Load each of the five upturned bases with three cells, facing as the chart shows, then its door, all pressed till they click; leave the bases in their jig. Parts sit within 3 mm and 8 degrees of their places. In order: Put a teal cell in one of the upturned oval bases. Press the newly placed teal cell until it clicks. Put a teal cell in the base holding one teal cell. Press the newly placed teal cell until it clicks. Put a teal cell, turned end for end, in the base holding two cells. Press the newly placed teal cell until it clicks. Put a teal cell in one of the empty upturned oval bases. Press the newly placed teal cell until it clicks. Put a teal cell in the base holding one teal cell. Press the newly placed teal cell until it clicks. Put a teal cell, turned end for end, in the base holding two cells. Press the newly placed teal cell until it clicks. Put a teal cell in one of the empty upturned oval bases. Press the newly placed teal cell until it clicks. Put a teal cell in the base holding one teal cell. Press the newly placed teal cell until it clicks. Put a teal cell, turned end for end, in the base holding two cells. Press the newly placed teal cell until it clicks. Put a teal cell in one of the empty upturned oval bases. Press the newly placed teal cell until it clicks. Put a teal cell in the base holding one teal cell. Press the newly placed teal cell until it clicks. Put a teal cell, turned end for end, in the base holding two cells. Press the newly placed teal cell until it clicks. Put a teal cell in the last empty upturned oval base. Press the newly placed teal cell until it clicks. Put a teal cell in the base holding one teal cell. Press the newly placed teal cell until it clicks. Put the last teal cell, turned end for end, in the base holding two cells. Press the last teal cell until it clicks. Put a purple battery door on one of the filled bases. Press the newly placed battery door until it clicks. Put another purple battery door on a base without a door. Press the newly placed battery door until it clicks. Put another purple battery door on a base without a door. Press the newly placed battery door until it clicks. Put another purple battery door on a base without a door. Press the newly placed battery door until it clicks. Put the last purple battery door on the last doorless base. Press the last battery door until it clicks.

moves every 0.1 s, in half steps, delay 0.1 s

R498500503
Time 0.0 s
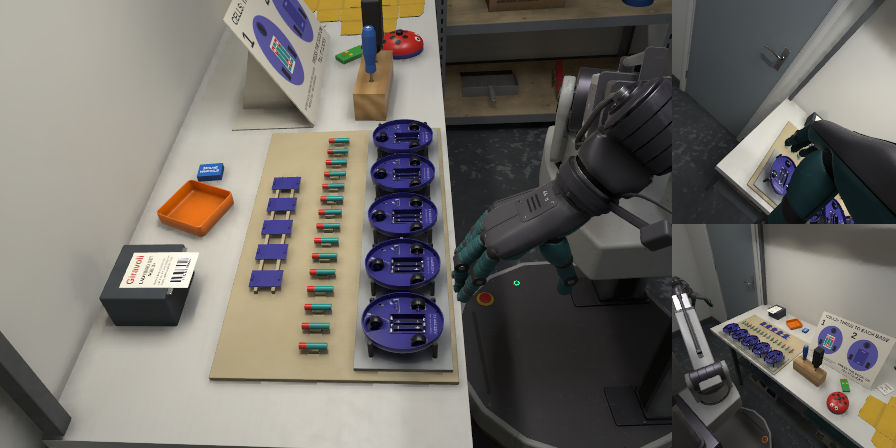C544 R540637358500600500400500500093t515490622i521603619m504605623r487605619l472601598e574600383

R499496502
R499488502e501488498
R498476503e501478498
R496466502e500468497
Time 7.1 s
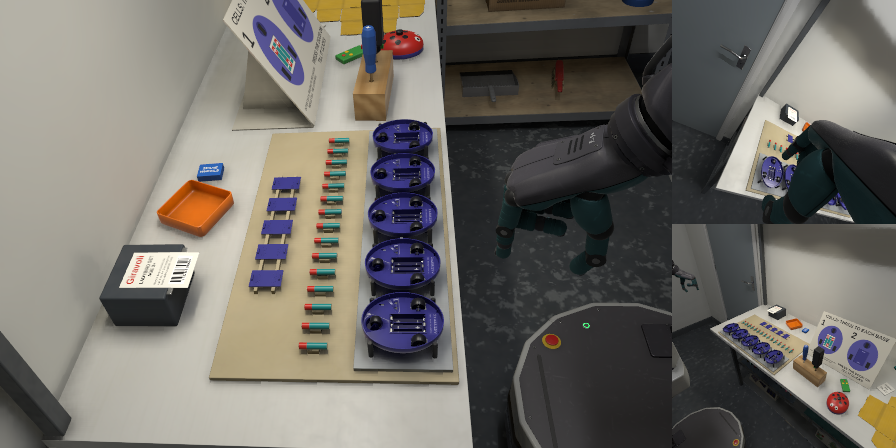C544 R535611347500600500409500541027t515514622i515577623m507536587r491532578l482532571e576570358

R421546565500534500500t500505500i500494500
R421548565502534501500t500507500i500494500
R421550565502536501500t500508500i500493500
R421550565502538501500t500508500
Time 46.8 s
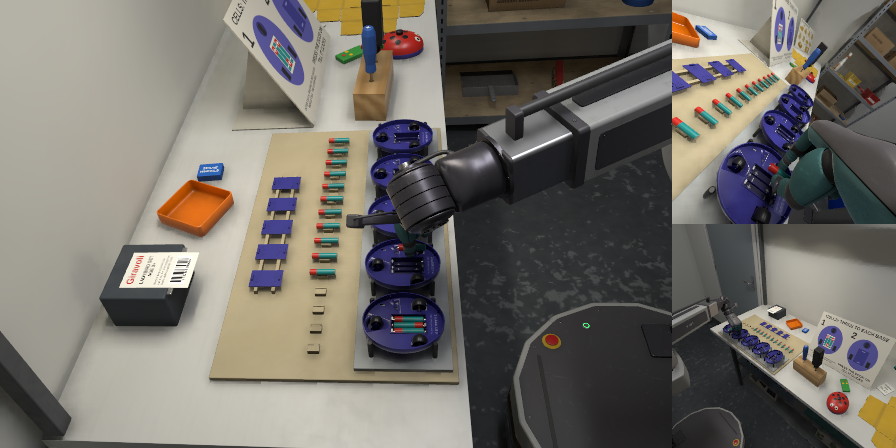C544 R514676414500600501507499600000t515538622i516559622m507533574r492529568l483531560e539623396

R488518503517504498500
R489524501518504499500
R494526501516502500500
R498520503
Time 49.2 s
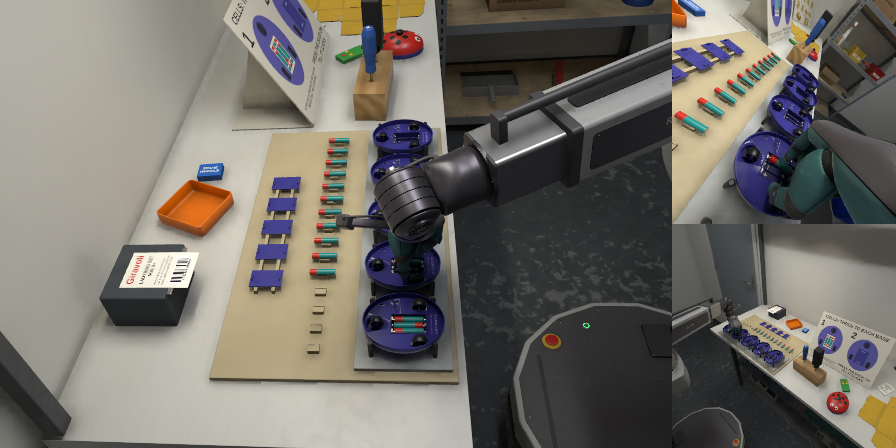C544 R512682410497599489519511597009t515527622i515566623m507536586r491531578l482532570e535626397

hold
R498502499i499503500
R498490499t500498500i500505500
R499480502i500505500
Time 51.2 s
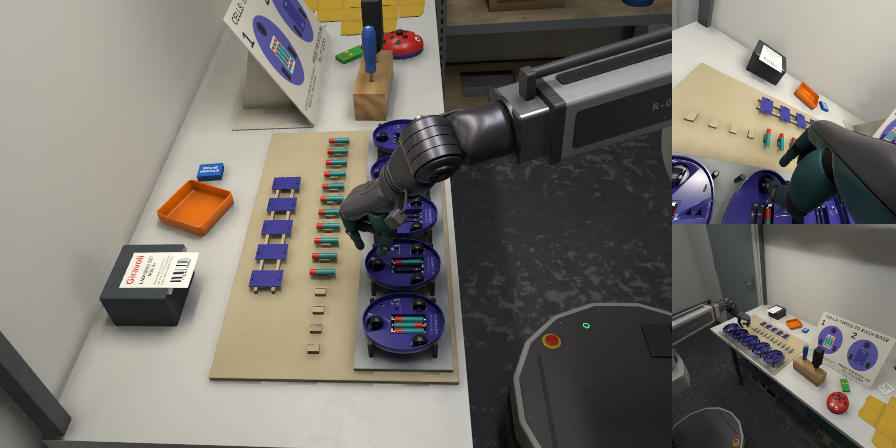C544 R495674413508600499403508524007t515530622i515567623m506536586r492531578l482532570e544620415

R456506511498410506500i499500500
R457508512498410506500i500499500
R457510512496410505500
R459512511495410503500
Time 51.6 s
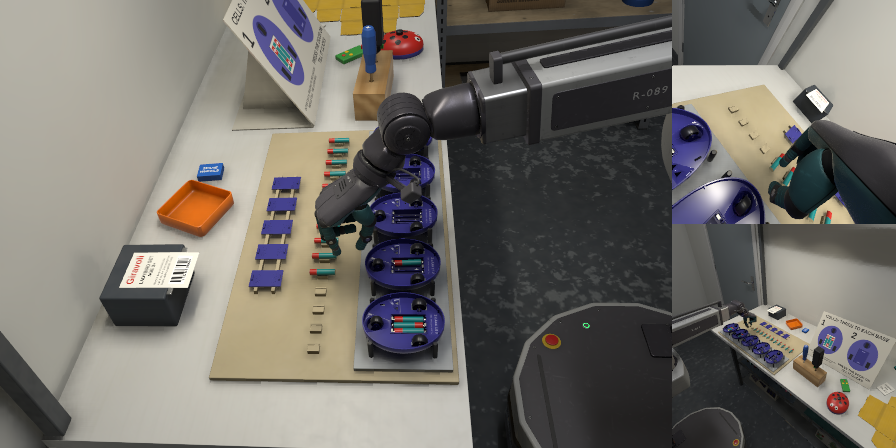C544 R487676415505600502406505466008t515529622i515567623m506536587r492531578l482533570e534622429

R459514511495410503500
R459516511495410503500
R463516509496412502500
R468518508494418501500
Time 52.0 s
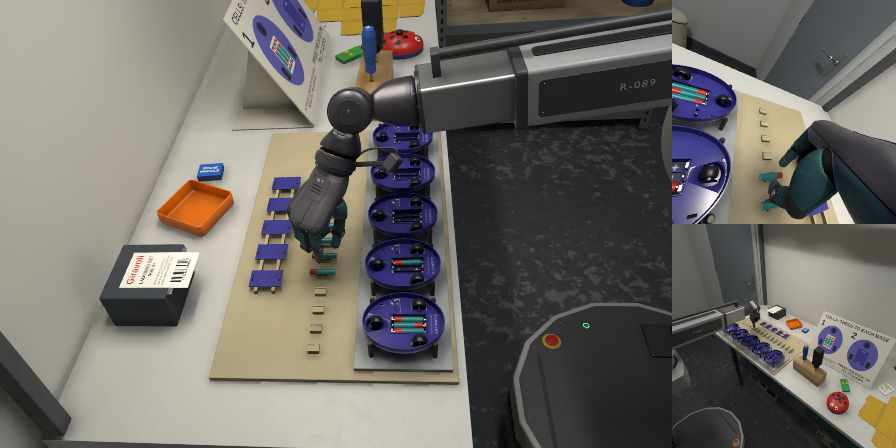C544 R479679417501600503448502414008t515529622i515567623m506536587r492531578l482533570e515625441

R475518506494428501500
R484516505496444499500
R492514504497460498500
R498508503498478499500
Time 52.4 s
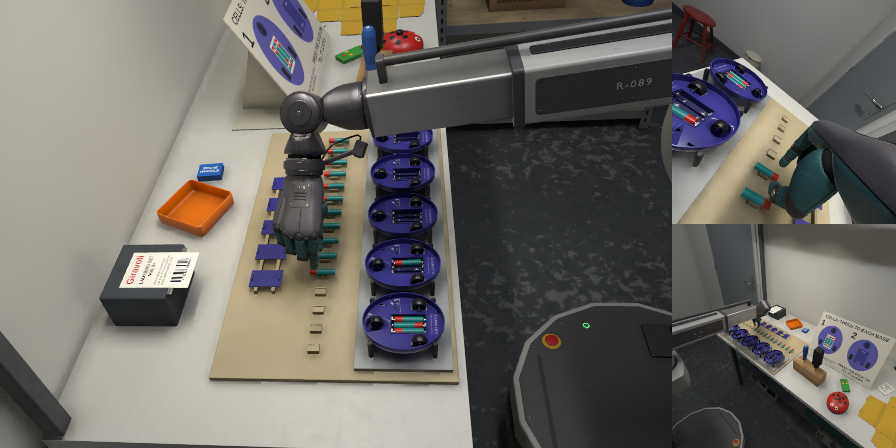C544 R475683418500600500490500401008t515529622i515567623m506536587r492531578l482533570e499629445

R499502502
hold
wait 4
R501506496
R503512490501502498500t500504499i500496499m500500498r500500498l501499499
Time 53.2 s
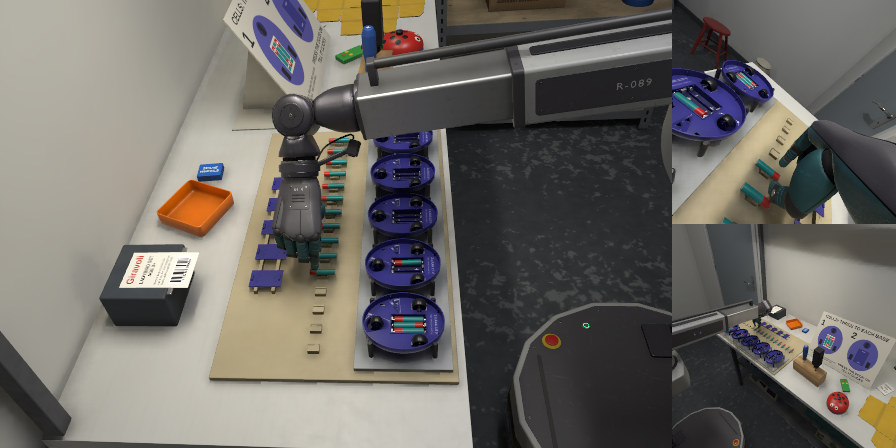C544 R475684418500600500493500400008t515529622i515567623m506536587r492531578l482533570e498630445

R502520491t500501500i500499500m500501500r499500499l500500501
R499524494t500501500l500500501
R500522497t501504499i501496500m500499498r500499497l501500498
R500516500t500501501i500501500m500499500r501500500l501500500
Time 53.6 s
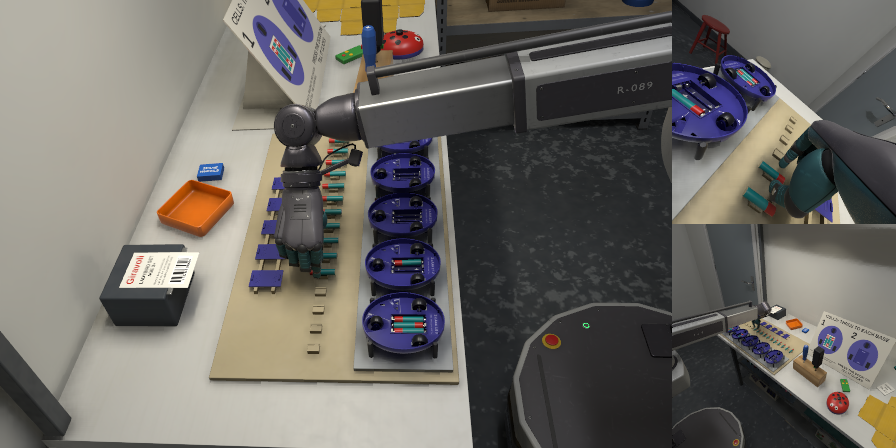C544 R475688416500600500492500400006t515530621i515566623m506537587r491531578l482532570e499634443

Rt500502501i500498500r500500501
R499502502t500502500i500496499r499500500
Rt500501500i500499500m500501501r499500500
Rt500503500i501497500
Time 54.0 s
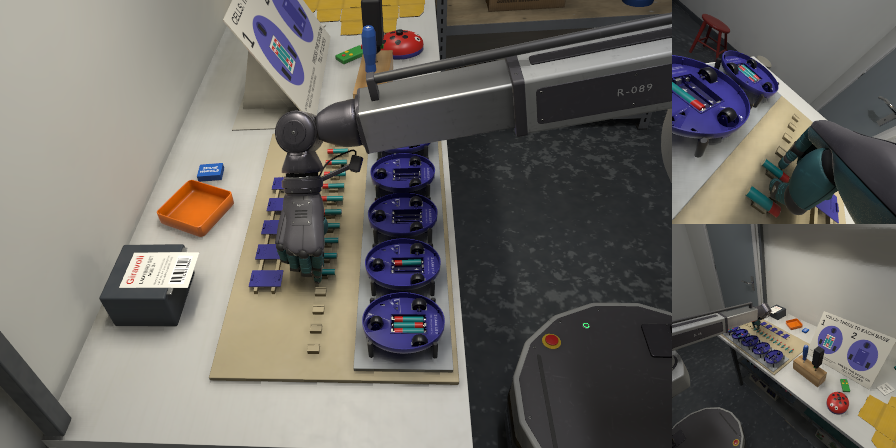C544 R476689416500600500492500400000t515533622i516561622m506536587r491531578l482532570e499635443

Rt500504500i500501500
Ri500498499
Rt499504500i500496499
Rt499499500i500498500
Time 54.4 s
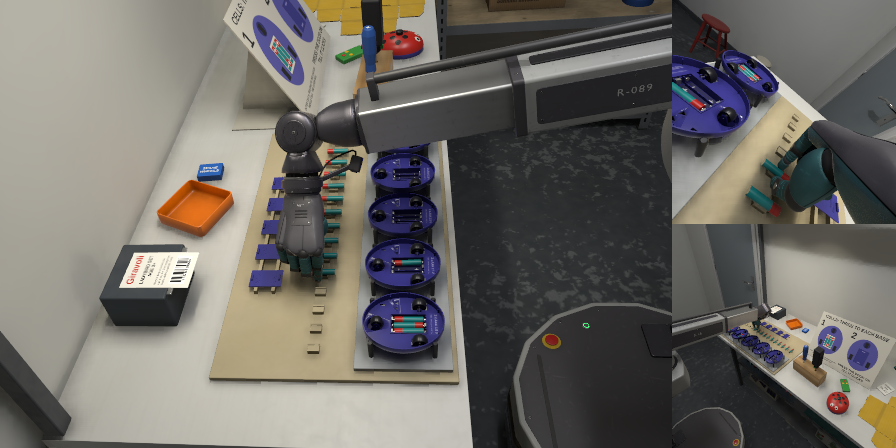C544 R476689416500600500492500400000t515536622i516561622m506537587r491531578l482532570e499635443

Rt500501499i499507501
Rt501506498i500503501m500499497r500500498l501500499
Rt501507498i500500499m500498496r501499496l501499496
Rt501509498i501495499m500498496l502499496
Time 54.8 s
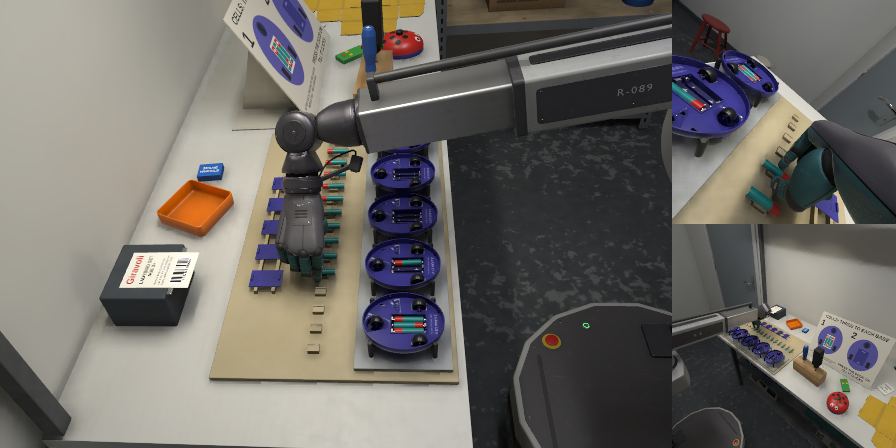C544 R476689416500600500492500400000t515537622i516564622m506536586r491531577l482532569e499635443

Rm500498496r500499496l502499496
Rm501498496r500499496l501499496
Ri500498500m501498496r500499496
R500500500m500499496r500499496l501500498
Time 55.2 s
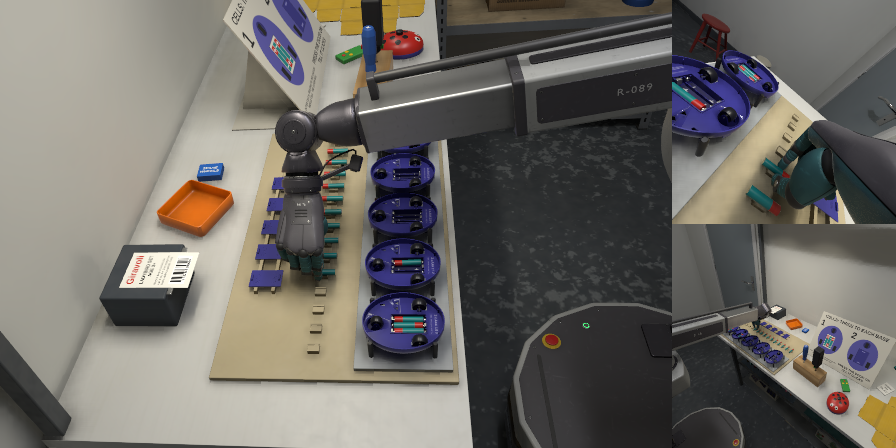C544 R475689416500600500492500400000t515539622i516561622m507534581r492530572l483530563e499635444

R500492500m500499496r500499496l501501498
R501482498m500499496r500499496
R511466499t500508498i501495499m500499496l500501499
R525450497i501494499m500499496r500500497
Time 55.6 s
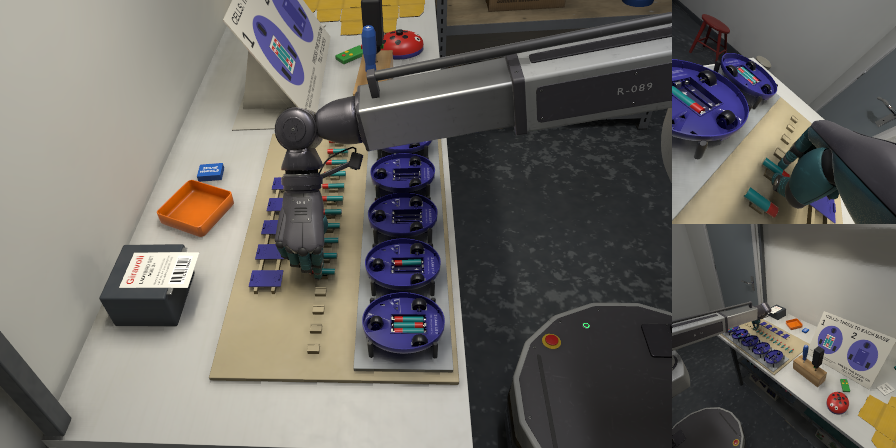C544 R476686416500600500492500400000t516540622i516562622m506533578r492529569l483531561e500631443

R551446494t500507498
R577452489
R592462486
R598476485
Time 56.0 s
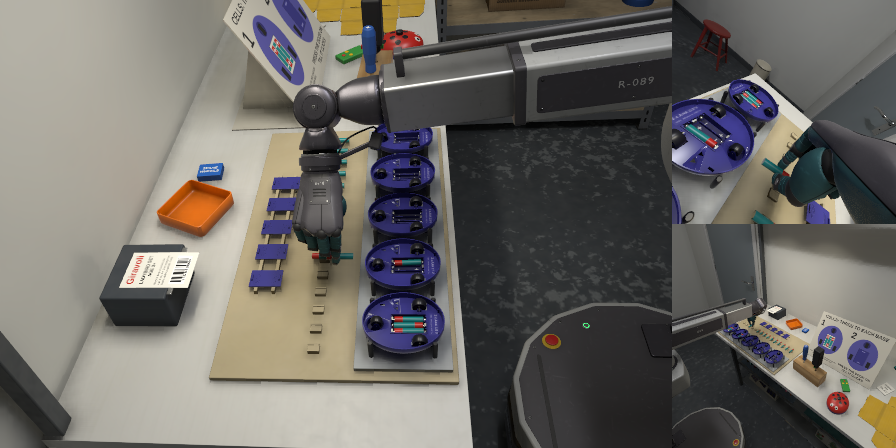C544 R489675414500600500492500400000t515540622i516561622m506533576r492529568l483531560e516622441

R592490486
R580502489
R556514493498498499500
R535520494
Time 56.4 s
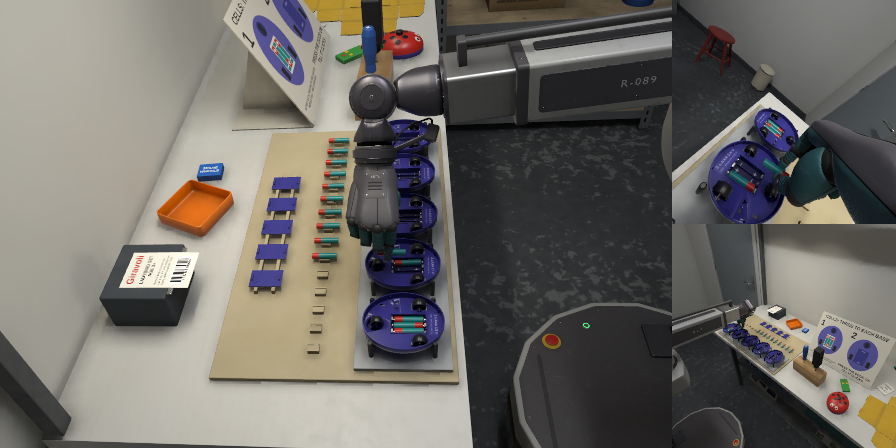C544 R508674410500600500492500400000t515540622i516561622m506533576r492529568l483531560e533622438

R514514498
hold
R499500502
hold
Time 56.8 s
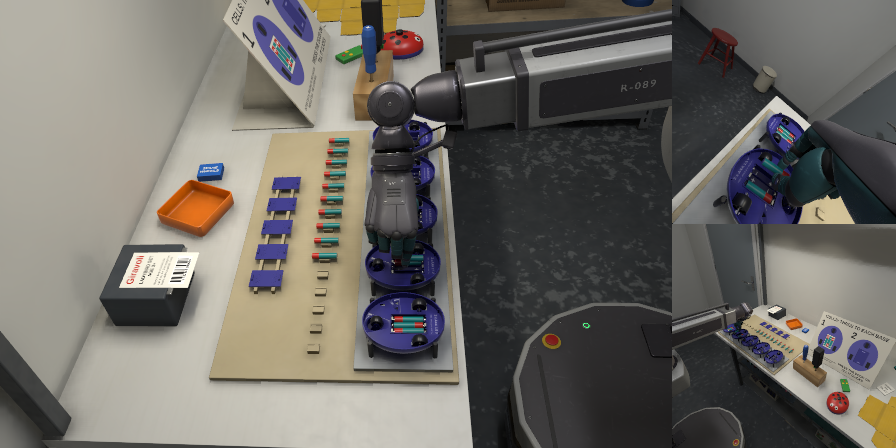C544 R512676410500600500493500400000t515540622i516561622m506533576r492529568l483531560e535623438

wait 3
R496508505490504500500
R494516505482510501500
R495522506483510502500
R498524503486506502500
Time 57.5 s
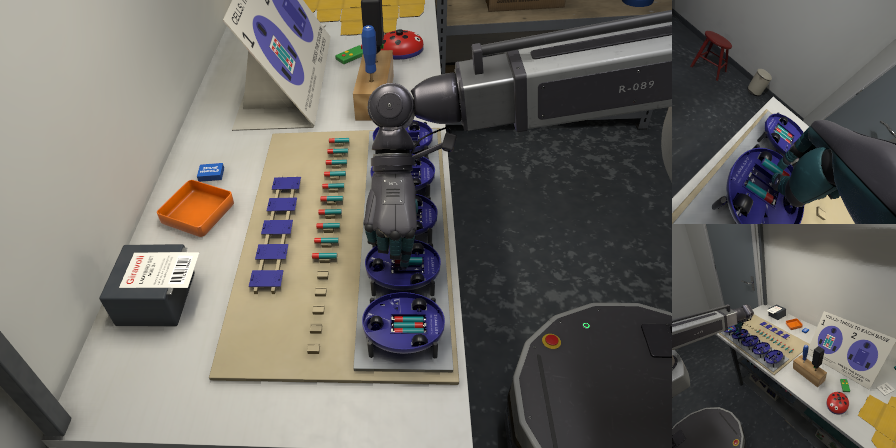C544 R511679410499600491488491401000t515540622i516561622m506533575r492529568l483531560e536628442

R498522503492504501500
R499514502
R499508502
Rt501506498i500496499
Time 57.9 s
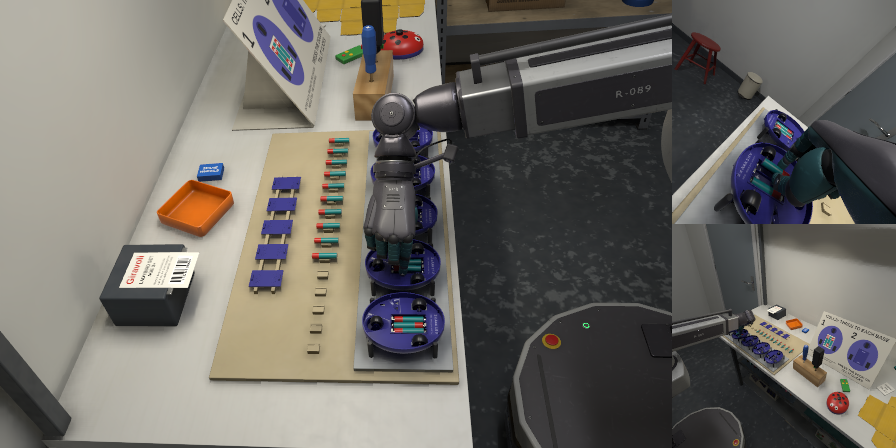C544 R511682410498599487486486402000t515540622i516561622m506533575r492529568l483531560e536632443

R499500502503500500500t500502500i500499500r500500499
R500496500506500499500t500499500i500501500m500500501r500499500l500499500
R498496499511500499500m500500501r499500500l500500499
R498496499515500497500t500500499i500501500m500500499r500501500l500501500
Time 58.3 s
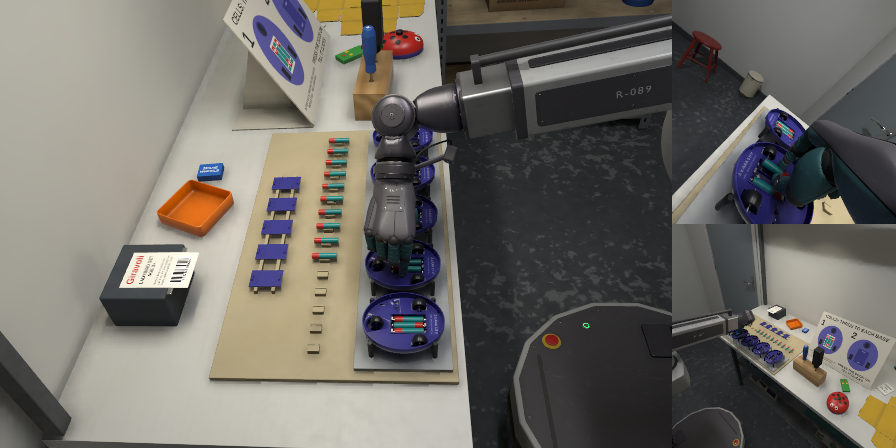C544 R511682410499599490486490402000t515539623i516562622m506533576r492528568l483531560e536630441

R498494499514500498500t500499499i500501500m500500499r500501500l500501500
R498494499513498500500t500497500i500503501
R501490506514488498500t500491500i499506500m500501504r500500503l500500502
R502486514515480497500t500489500i499507500m500502507r500500505l500500507
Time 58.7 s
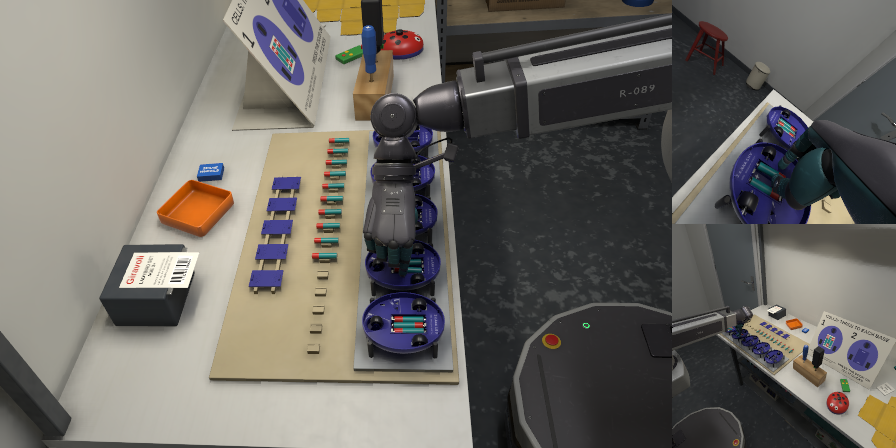C544 R511681410500600502490502401000t515535622i516565623m506533576r492529569l483532560e535626437

R504488518516478500500t500492500i499504500m500502507r500500505l500500505
R504494518513478500500i500501500m500501505l500501505
R503500512508486499500i500499500m500501504r499501503
R499504504m500501503
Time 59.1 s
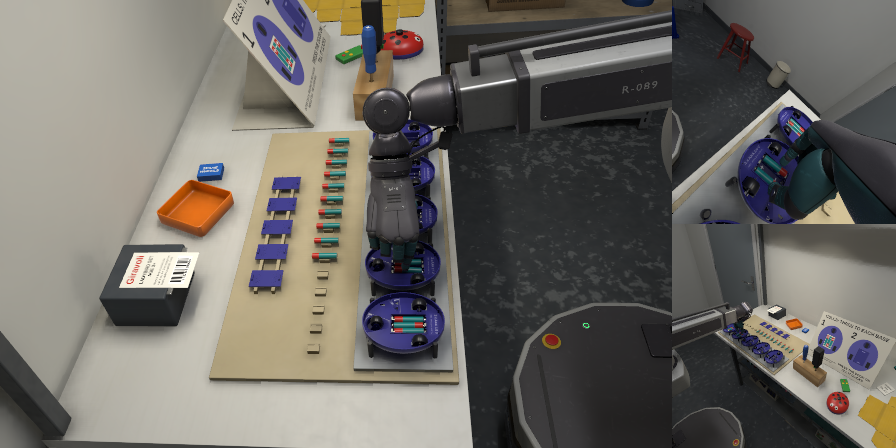C544 R512679414500599511503511401009t515528622i515569623m506535584r492529574l482532566e532623436

R499510502m500501503r500501502l500500502
R499516502r500501502l500500502
R499520502r500501502
R499520502l500500502
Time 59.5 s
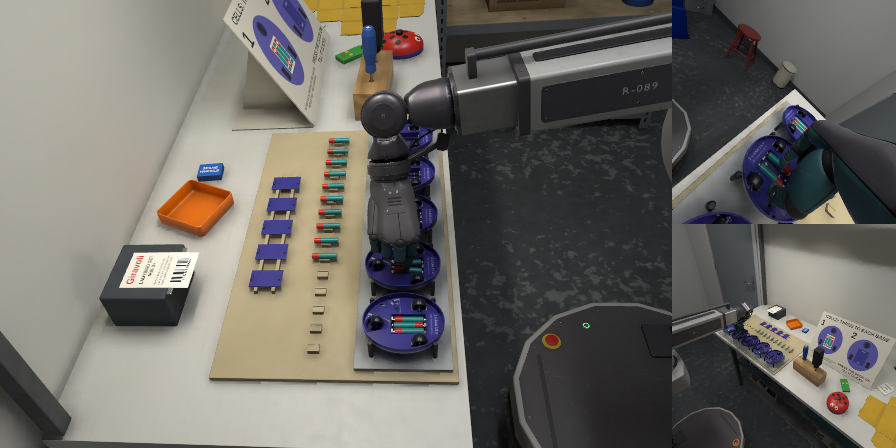C544 R512682414500599512504512401010t515527622i515568623m506536587r492531577l482532568e532625436

R499516502l500500502
Rl500500502
R498500503
R498488503t500499500i500503500
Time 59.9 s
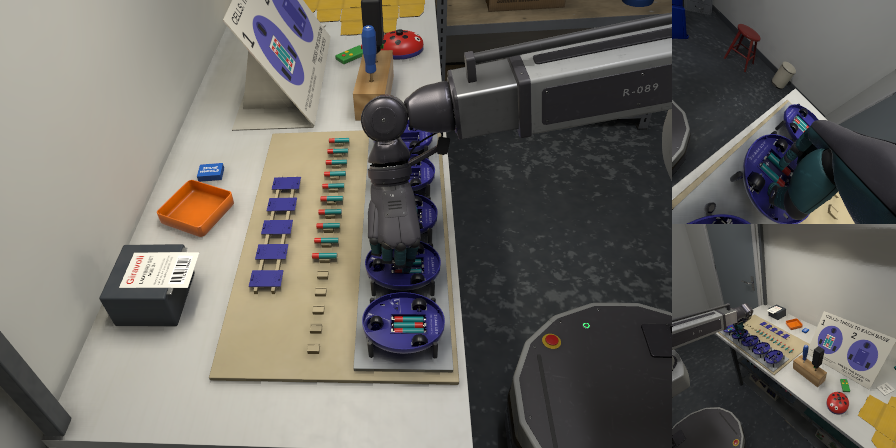C544 R512682414500599511504511401009t515527622i515567623m506536587r491531578l482532570e532626436

R499480502t500498500i500504500
R499480502i500502500
R499488502
hold
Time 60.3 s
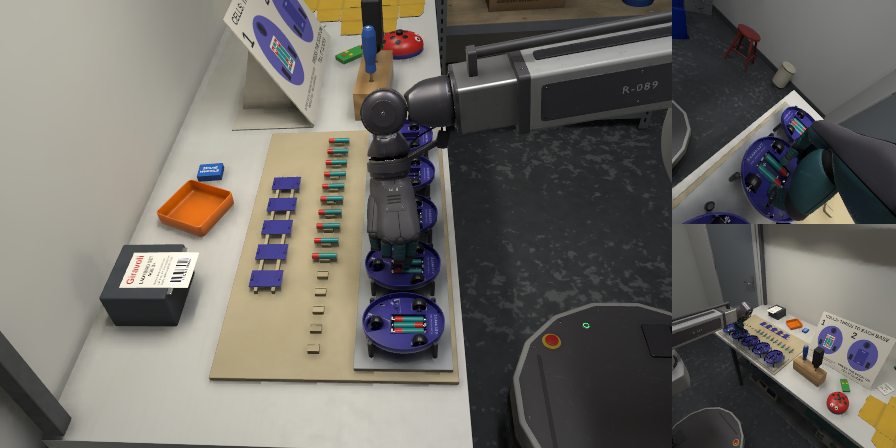C544 R512679414500599512504512401013t515526622i515570623m506536587r491531578l482532570e532623436

hold
hold
R487484507498502499500t500503500i500497500
R469470514496504499500t500504499m500500499r500500499
R440478524494506501500t501508498i501493499m500499496r500499496l501500497
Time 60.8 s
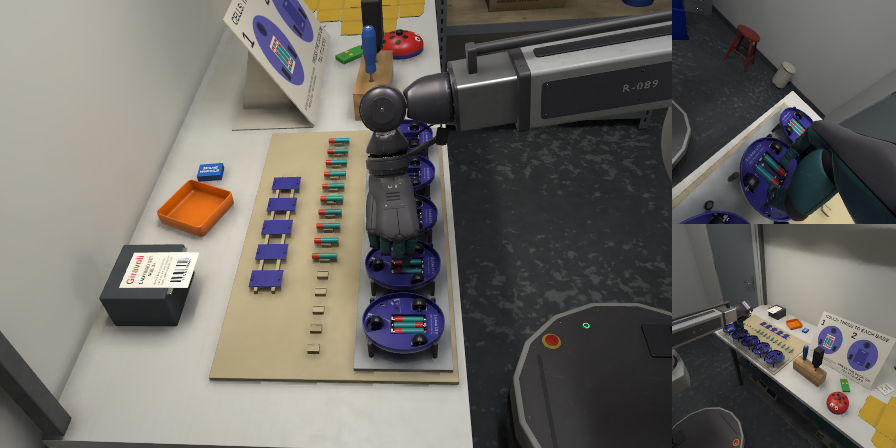C544 R510676415500599511503511401011t515527622i515569623m506536587r491531578l482532570e529620438

R414490532493508499500t500499500i500499500m499500500r500500499l500500501
R400504536492508501500t500502500i500496500m500500499r500500499l501500500
R399516538492508501500t500503499i500495499m500499496r500499496l501500498
R408526537492508501500t500499501i500502500m500501501r500500501l500501501
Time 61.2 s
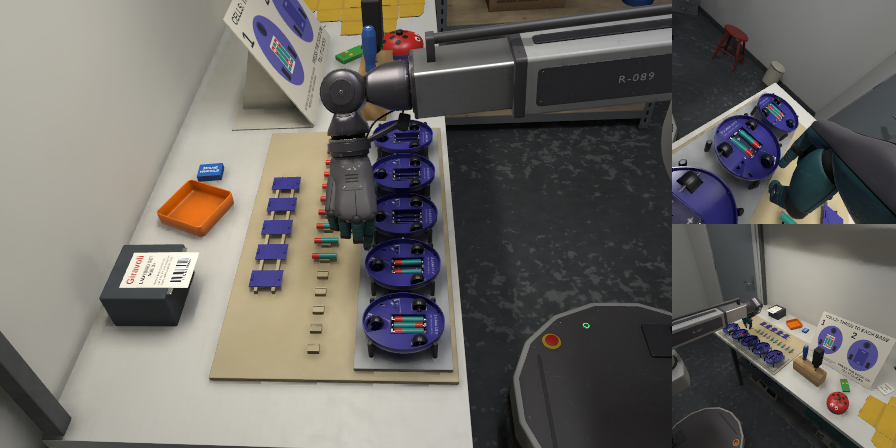C544 R491675421501600506498506400005t515530621i515564622m506536585r492531577l482532569e510622446

R420530531493506502500m500501503
R444534523496506502500
R466532514496504502500
R485518506
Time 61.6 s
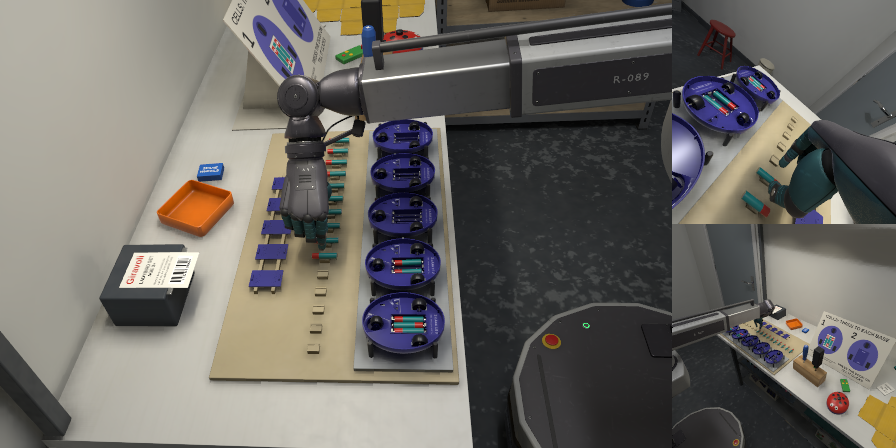C544 R476682427501600501493501400008t515529622i515567623m506537587r491531578l482533570e498629453

hold
R502500501
hold
hold
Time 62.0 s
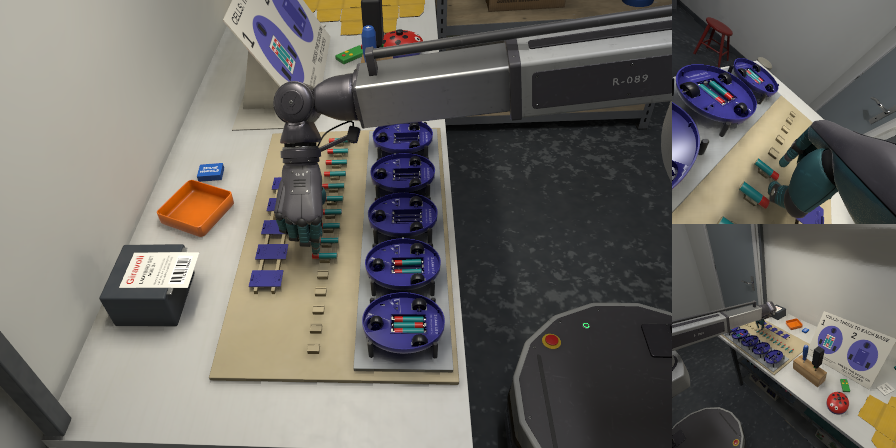C544 R475683427500600500493500400008t515529622i515567623m506537587r491531579l482533570e498630453

hold
hold
R506506495t500501500
R516512490498502499500i500499500
R513520490
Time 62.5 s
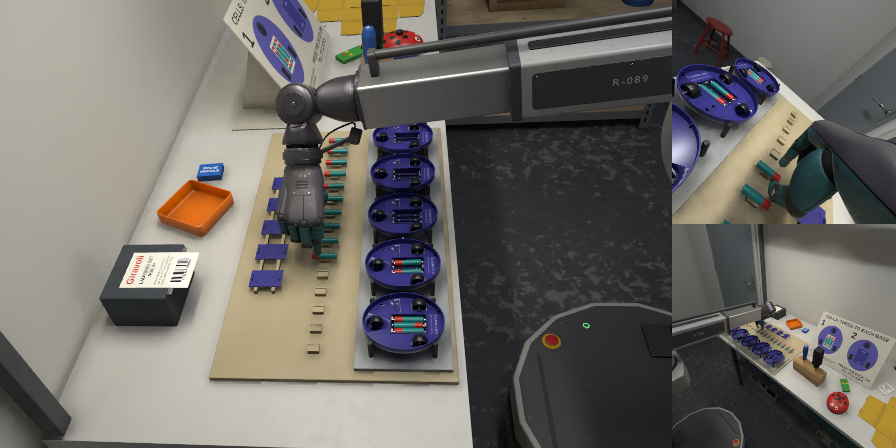C544 R478685426500600500492500400007t515529622i516567623m506537587r491531579l482533570e500631452

R506524495500500500500t500502500
R501520498t500503500i500498500
R500516500
Ri500498500
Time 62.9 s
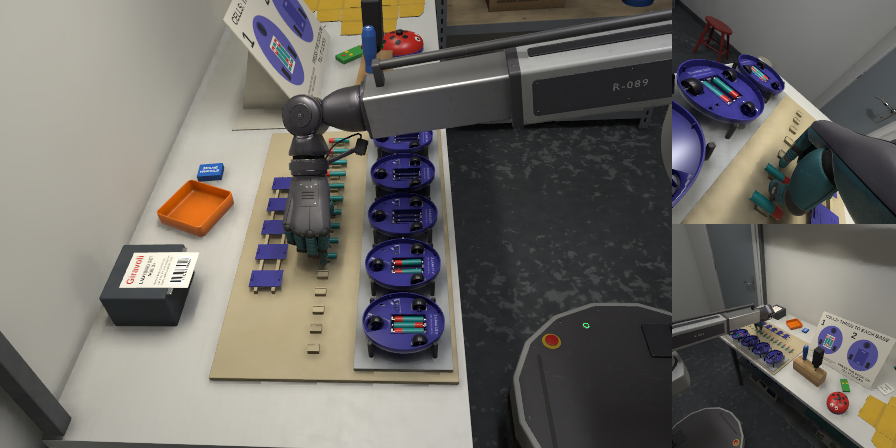C544 R478689425500600500492500400004t515532622i516565623m506537587r491531579l482533570e501635451

Rt500502499i500499500r500500499
Rt500507498i500495499m500499497r500499497l501499499
Rt499503500i500497500m500499500r500500499l500500501
Rt500503501i501496500m500500501
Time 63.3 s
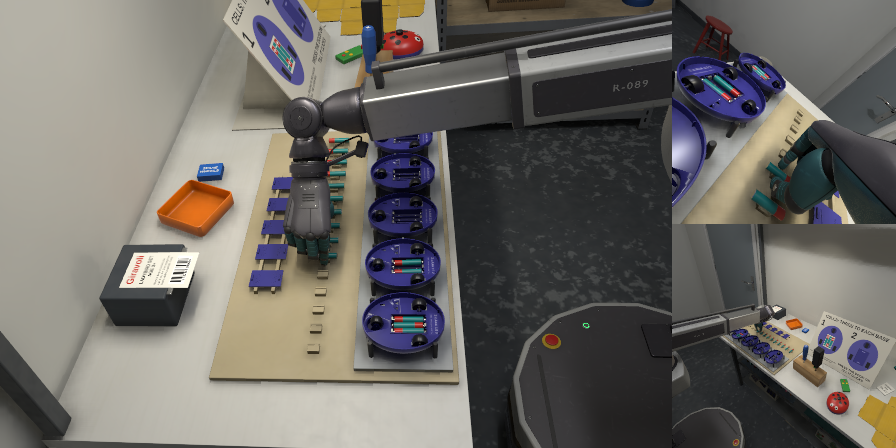C544 R478689425500600500492500400000t515536621i516561622m506536585r492531577l482532569e501635451

Rt500502501
Rt500499500i501496499
Rt500501500i500499500
Rt500506498i500495499m500499498r500499498l501500499
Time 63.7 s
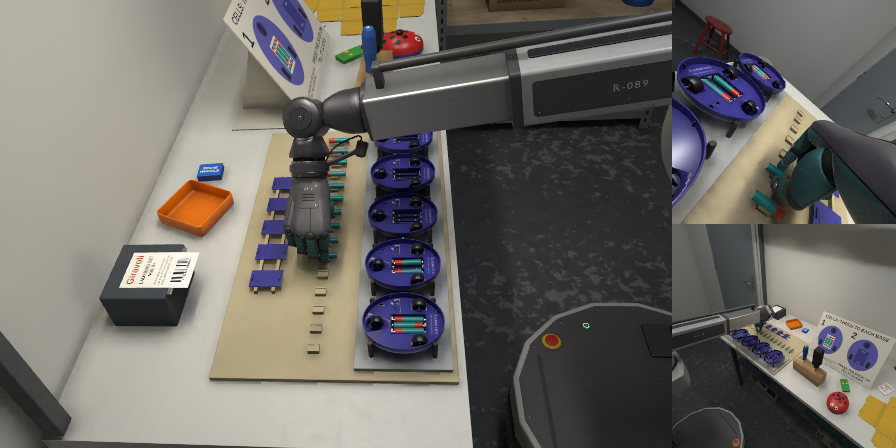C544 R478689425500600500492500400000t515536622i516559622m506536587r491531578l482532570e501635451

Rt501509497i501494499m500498496r500499496l501499496
Rm500498496l502499496
Ri501494498m500498496r500499496l502499496
Rm500498496r500499496l501499496
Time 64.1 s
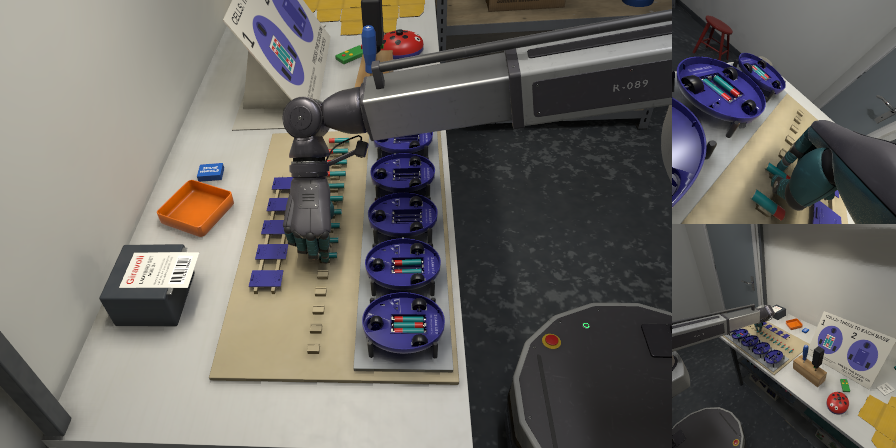C544 R478689425500600500492500400000t515538622i517559622m506534583r492530574l483531566e501635451

Rm500498496r500499496l501499496
Rm501499496r500499496l501500497
Rm501499496r500499496
R499492502
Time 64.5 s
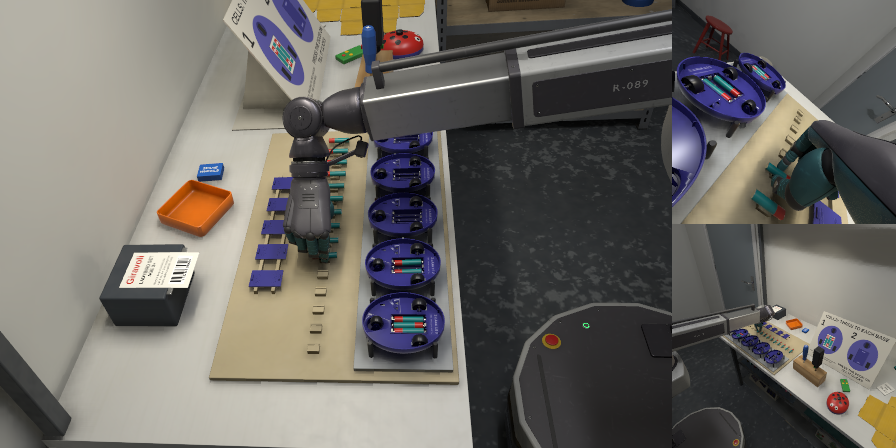C544 R478689425500600500492500400000t515538622i516558621m507533579r492529570l483531561e501635451

R500484500500504500500i501494499m500499496r500500497l500500499
R498476496500524500500
R499474492500548500500
R504472488500570500500m500501498r500500497
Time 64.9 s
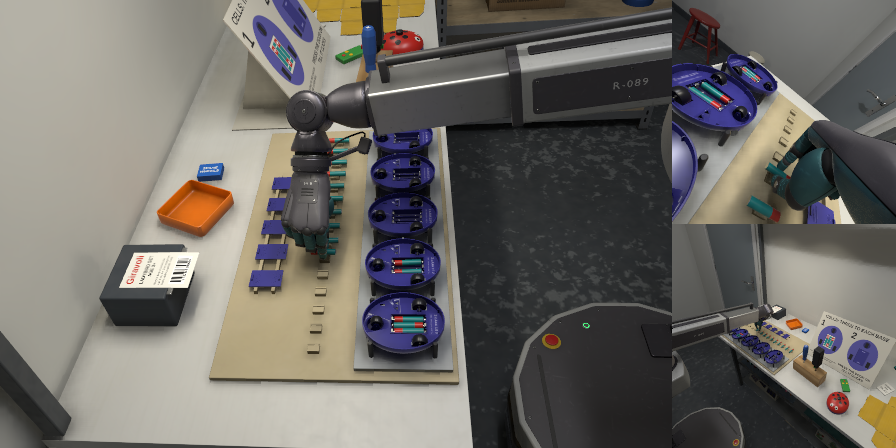C544 R478684424501600500467500405000t515538622i517558622m507532575r492529568l483531560e506631450

R511470486500586500500
R517474485502592501500
R523478487502594501500
R527480491502594501500
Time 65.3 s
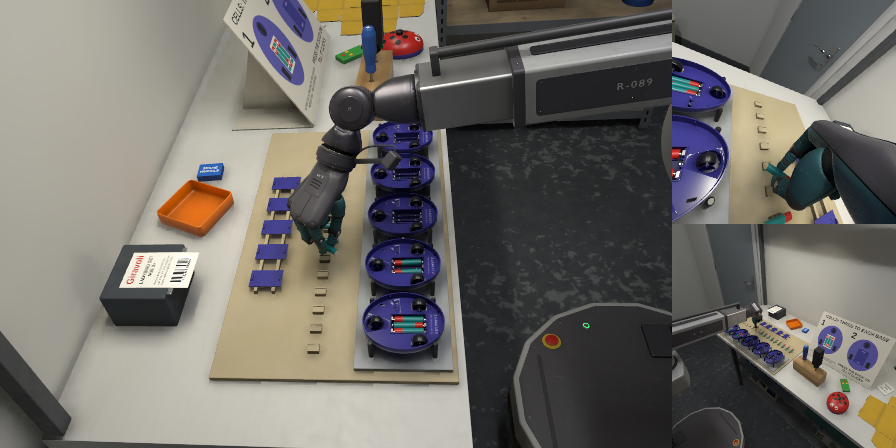C544 R481679421502600500419501441000t515538622i517558622m507533574r492529567l483531560e526625440

R532482492500594503500
R536484493500594503500
R539486495502594501500
R542488495503594500500
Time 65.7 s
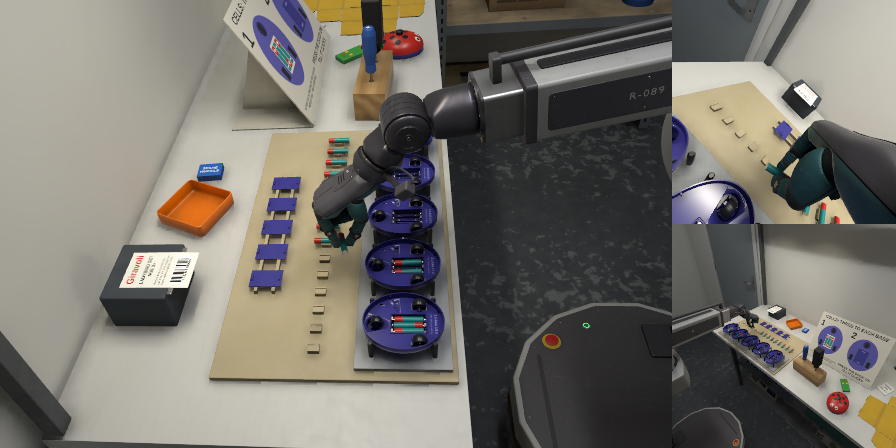C544 R489676419501600499400501509000t515538622i517558622m507533574r492529567l483530560e542622425

R545490494503594500500
R549492495504594501500
R552494495504594501500
R555498492503596500500
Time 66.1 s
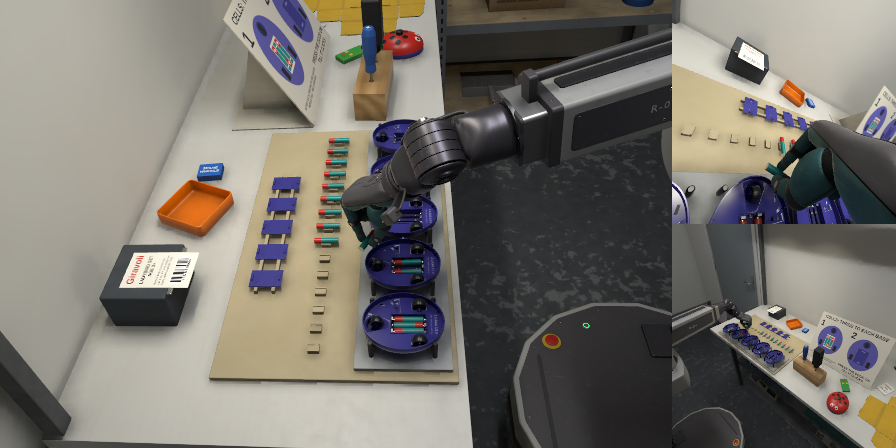C544 R501674417500600499430500571000t515538622i517558622m507533574r492529567l483530560e547621408

R553500491501594498500
R549504490502586497500
R541508489502578497500
R529510492501562496500
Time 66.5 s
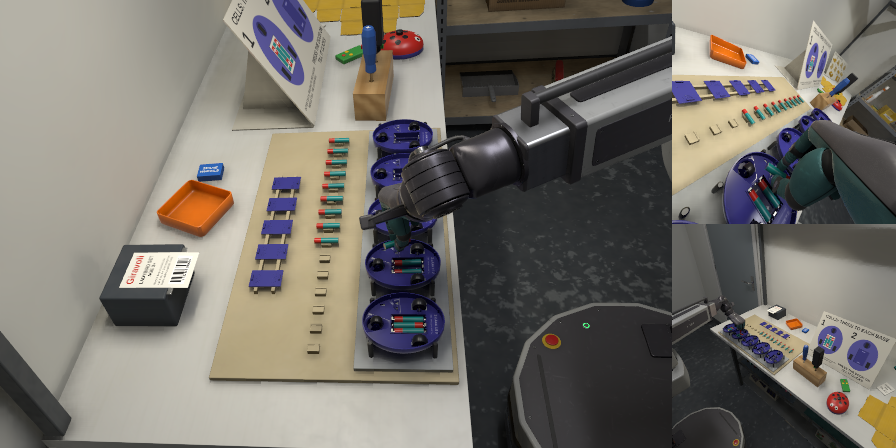C544 R511675415499600500488500599000t515538622i517558622m507533574r492529567l483530560e542622397

R516510495500542497500
R507506498500522497500
R502502501500508497500
hold
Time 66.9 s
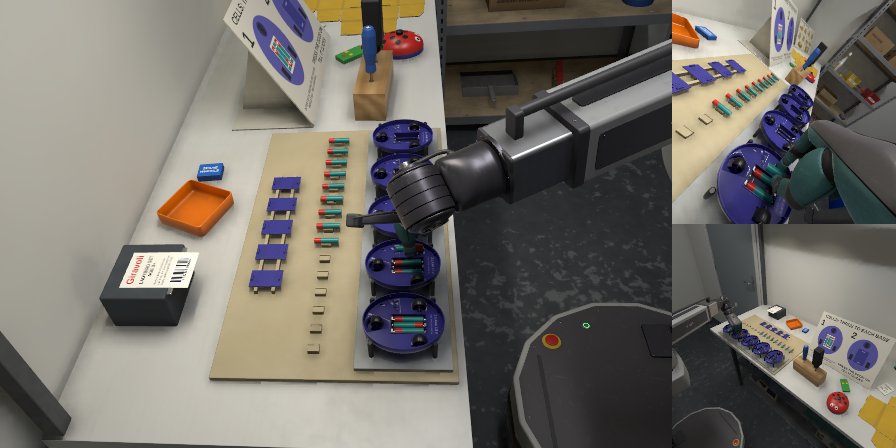C544 R514676414500600500508500600000t515538622i517558622m507533574r492529567l483530560e539623396

hold
R499500502
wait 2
R495508496496504499500
R493516492492510501500
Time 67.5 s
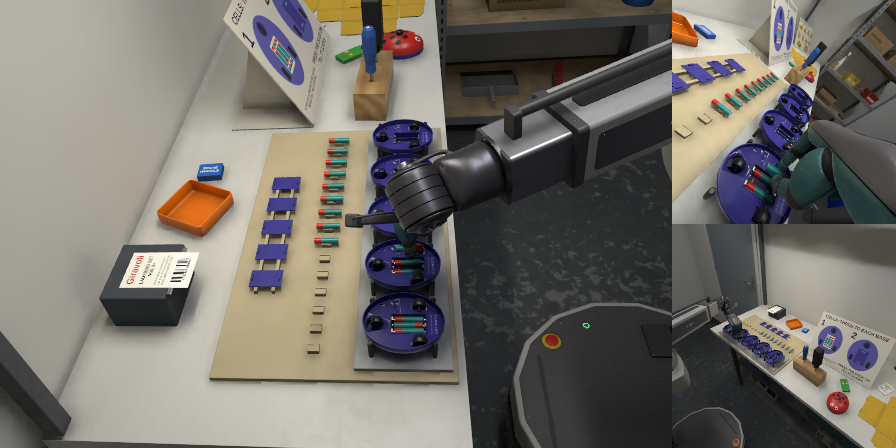C544 R514677413500600499509501600000t515538622i517558622m507533574r492529567l483530560e538623396

R494522495492510501500
R496524499492508501500
R497520500
R499514502
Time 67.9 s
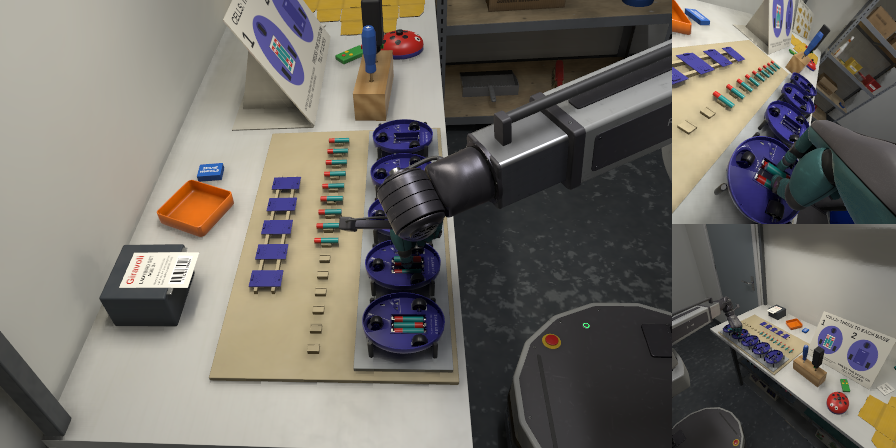C544 R513681412499600494515507599000t515538622i517558622m507533574r492529567l483530560e536626397

R499508502t502508498
Rt501506498i500496499
Rt500502500i500499500r500500499
R499498502t500499500i500501500r500500501l501500500
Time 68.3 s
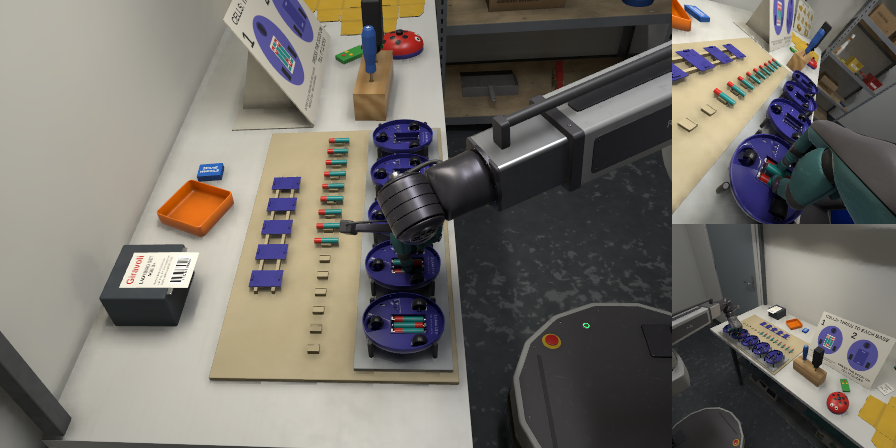C544 R513682412499600493515507599000t515537622i516558622m507533574r492529567l483530560e536627397

Rr499500500l499500500
R499496502t500499499i500501500r500500499l499500500
Ri500501500r500500499l500500501
R499496502498502499500t500497500i500503501l501500500
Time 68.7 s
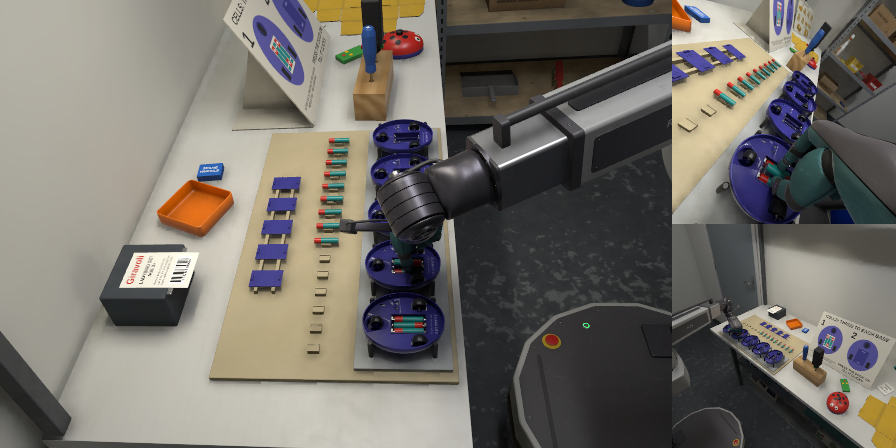C544 R513682412499600493515507599000t515536622i516560622m507533574r492529567l482530559e536626397

R497490495497512500500t500494500i499506501m500501506r500500503l501500504
R495486486494520501500t500492500i499507501m500502508r500500505l501500505
R495490481493524502500m499502509r500500505l500502508
R493496479493522502500i499503500m499502507r499501503
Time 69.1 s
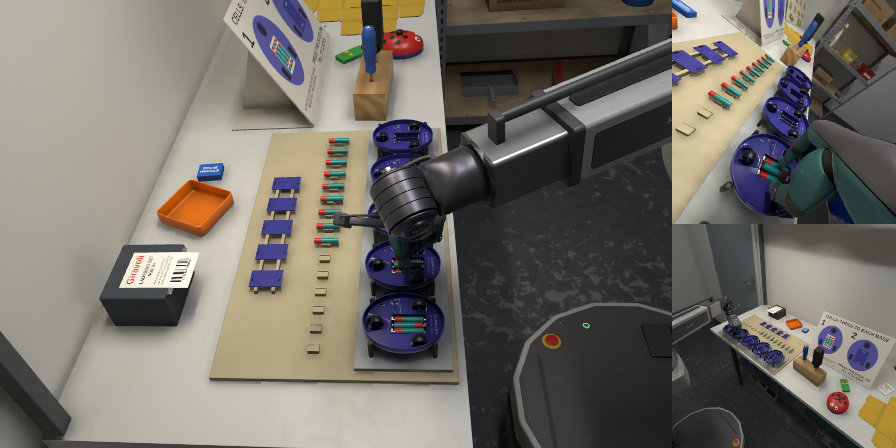C544 R512680409497599490528510596007t515528622i516567623m507535582r492529572l483531564e533624395

R496500489r499501503l500501505
R497504500r499501503
R499510504r500501503l500501502
R499516502m500500501r500501502l500501502
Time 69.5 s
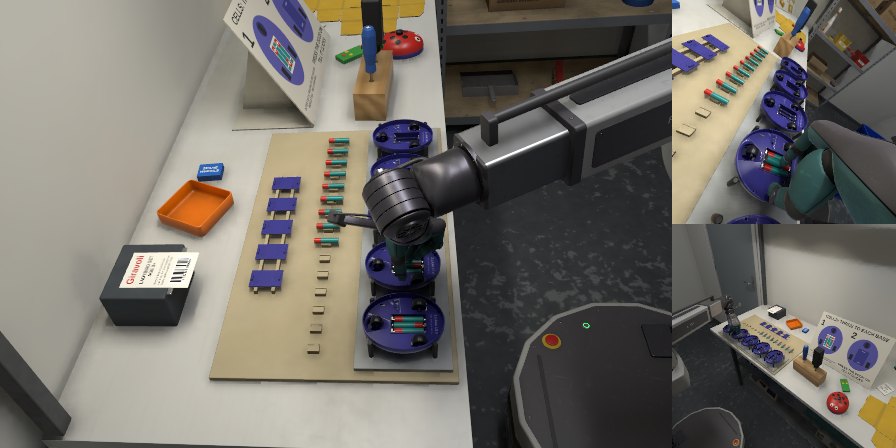C544 R512681407496599489532512594010t515527622i515568623m506536586r491530577l482532569e531624395

R499520502
R499520502
R499518502498502499500
R498514499
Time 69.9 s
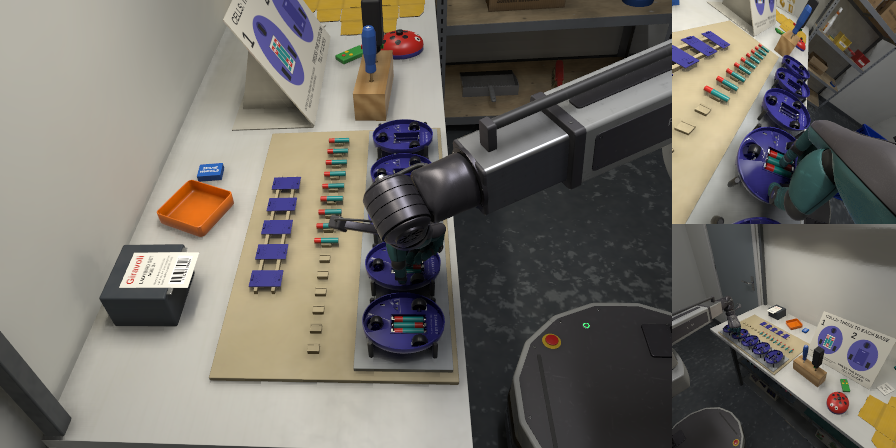C544 R512682407496599490533511594009t515527622i515567623m506536587r491531578l482532570e531626395

R498502499497500500500
R498490499t500499500i500502500
R499480502t500498500i500503500
R499478502i500502500
